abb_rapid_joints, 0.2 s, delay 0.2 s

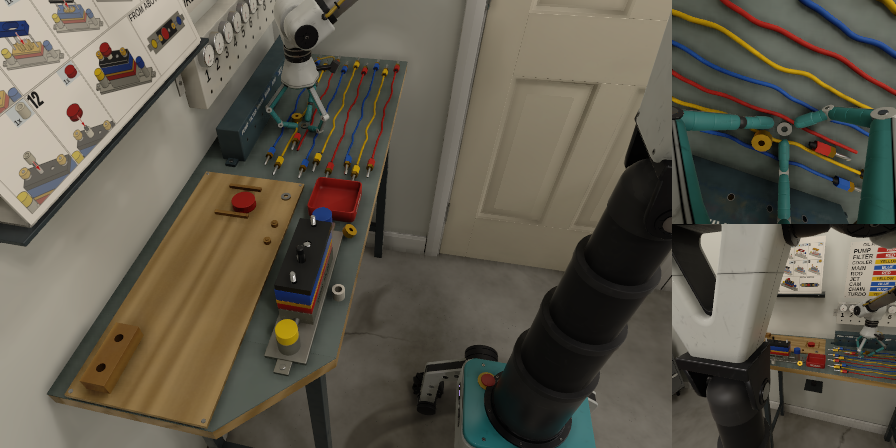R joints 77 45 -112 72 90 -57 -56, 614 -403 -29, 0 0 -100, 10 100 0, 30, tips 0 -22 167, 19 11 167, -19 11 167. Torso joints 505. Base. Camera 317 540 663, 16 -68 -72, -98 -21 -3
MoveAbsJ [76.9,45.2,-112.3,72.0,90.0,-57.1,-55.6], vmax, fine, tool0;
g_MoveTo 30.5;
Set_thumb [0.0,-21.6,166.6];
Set_index [18.8,11.0,167.4];
Set_middle [-18.7,10.7,167.4];
Set_torso [504.6];
Set_base [0.0,0.0,0.0];

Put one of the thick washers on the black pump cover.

MoveAbsJ [76.9,45.2,-112.3,72.1,90.1,-57.2,-55.7], vmax, fine, tool0;
g_MoveTo 27.8;
Set_thumb [0.0,-18.7,167.4];
Set_index [16.8,10.0,167.4];
Set_middle [-16.7,9.7,167.4];
Set_base [-0.1,0.1,0.0];
